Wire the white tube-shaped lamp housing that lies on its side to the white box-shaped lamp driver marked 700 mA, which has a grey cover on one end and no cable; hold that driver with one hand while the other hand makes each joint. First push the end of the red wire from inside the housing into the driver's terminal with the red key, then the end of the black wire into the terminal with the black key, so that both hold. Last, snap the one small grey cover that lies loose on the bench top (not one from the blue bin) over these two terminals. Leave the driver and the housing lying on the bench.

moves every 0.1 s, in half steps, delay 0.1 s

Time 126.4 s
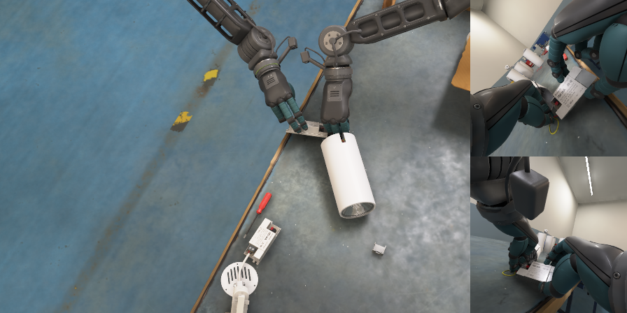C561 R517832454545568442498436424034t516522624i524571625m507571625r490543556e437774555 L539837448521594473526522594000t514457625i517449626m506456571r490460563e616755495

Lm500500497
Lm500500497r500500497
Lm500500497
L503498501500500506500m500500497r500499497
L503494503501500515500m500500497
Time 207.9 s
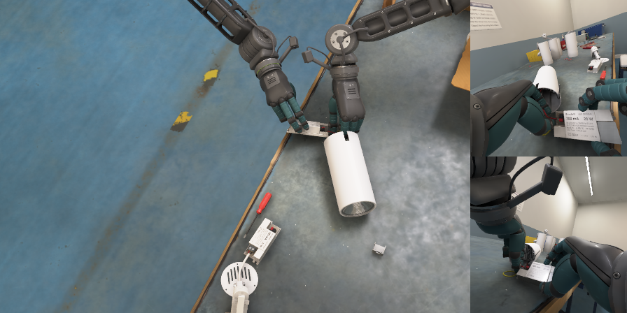C561 R518832454545568442498436424034t514522624i524571625m506571625r490543556e437774554 L538836448478593471464520591002t513464623i515437625m507456574r490460566e620759502

Rt504527492 Lt506509502
Lt503501501i500502499
Lt502495500i501506498m500500498r500500498
L495500504500500500500t502493499i501507498m500500497r500500497
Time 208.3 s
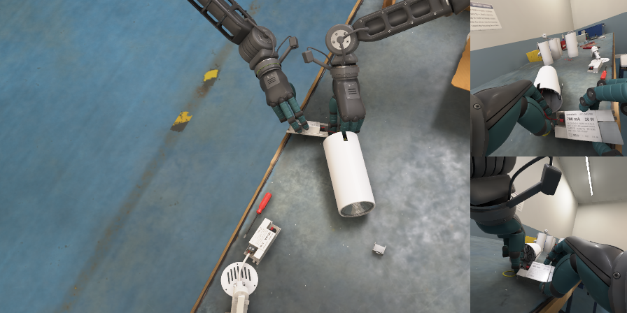C561 R518832454545568442498436424034t514522624i524571625m506571625r490543556e437774554 L538836448478593471464520591001t514464623i516440625m507456574r490460566e620759502

L495498504497506497500
Ri498485496 L496496501492514494500t502496499m500500497r500500497
L499496503487522492500t502499500i500501500m500500497r500500497
L501494504484528489500t501501501i500498501m500500497
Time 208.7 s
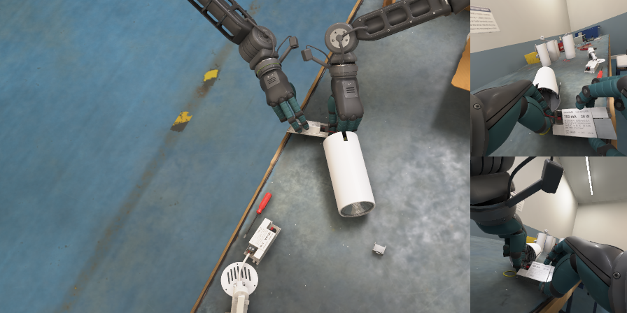C561 R518832454545568442498436424034t515522624i524571626m506571625r490543556e437774554 L537836449478593470468523592000t515459622i516446624m507456571r490460563e620759502

Rt504528491 L500494506483530487500t501502501m500500497r500499498
L501494504481530487500t500507502i499495502m499500505r500500505
L499494504481530487500i499496501
Rt503529491i498484496m500487495 L501494504481532487500
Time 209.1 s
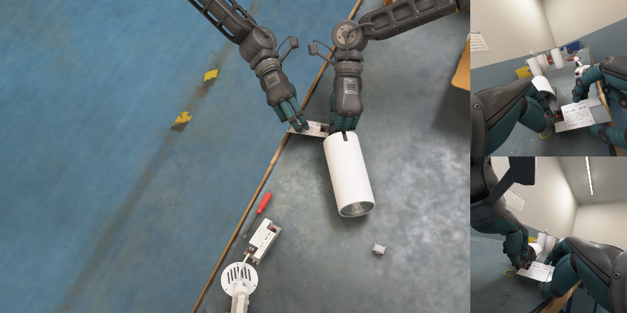C561 R518832454545568442498436424034t516522624i523571625m506571625r490543556e437774554 L537834449478590462492537592000t515462624i516442625m506456570r490459563e624756503

L499494503481532487500m500500502r500500502
L501494504483530487500t500501500e513480494
L499494503486524490500
L501496502489518493500
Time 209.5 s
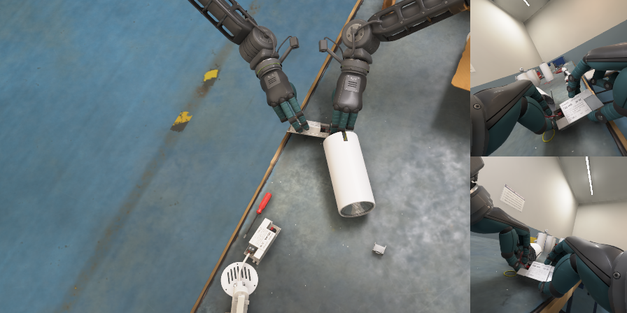C561 R518832455545568442498436424034t516522624i523571625m506571625r490543556e437774554 L537833450478587456513547587002t515466625i516441625m506456574r490460566e626753502

hold
hold
hold
L500496500508494499500
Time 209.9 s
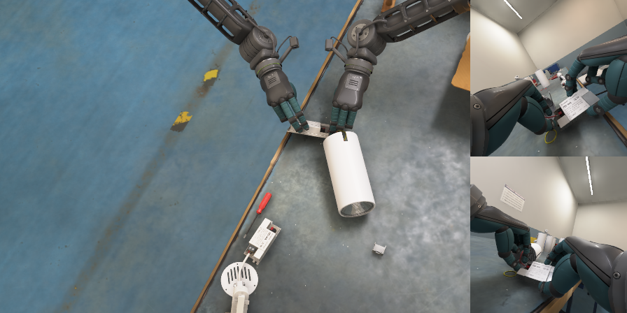C561 R518832454545568442498436424034t516522624i523571625m506571625r490543556e437775554 L537833450477586454521551584002t515466625i516441625m506456574r490460566e627752502

L500494500518490498500
Rt501529491 L502492499522486497500
L503494501522486497500
hold
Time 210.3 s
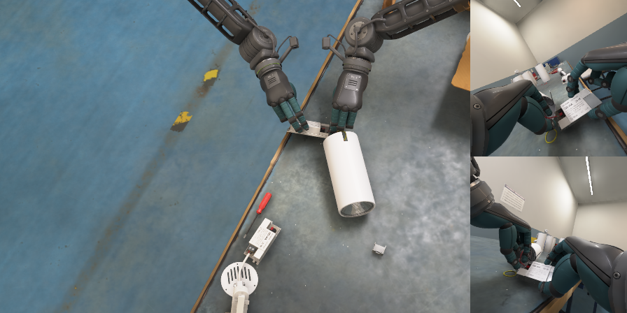C561 R518832454545568442498436424034t516522624i523571625m506571625r490543556e437775554 L537832450481591463516540590002t515466625i516441625m506456574r490460566e627750501

L500498500506496498500
hold
hold
hold
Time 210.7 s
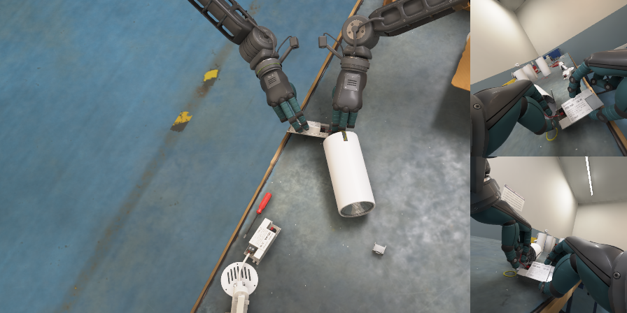C561 R518832454545568442498436424034t515522624i523571625m506571625r490543556e437775554 L538832451483593466513536592002t515466625i516441625m506456574r490460566e627750501

hold
L497500499t500494500i500505500
hold
L499500498t500494500i501505500
Lt500494500i501506500
Lt501496499i501505499
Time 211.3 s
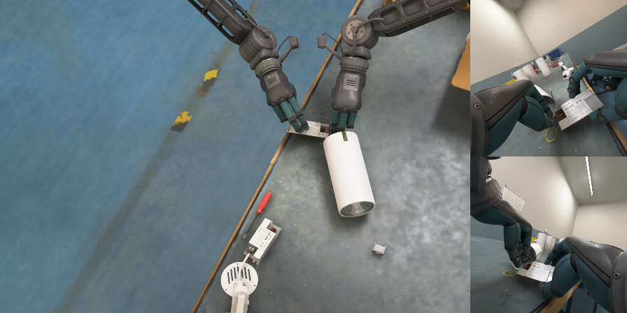C561 R518832454545568442498436424034t515522624i523571625m506571625r490543556e437775554 L537831450483593466513536592000t515460625i516445626m506456574r490460566e627750500

Lt501491497i501509497m500500498r500500498
Lt501491497i501509497m500500497r500500497
Lt501494498i501506498m500500497
Lm500500497r500500497
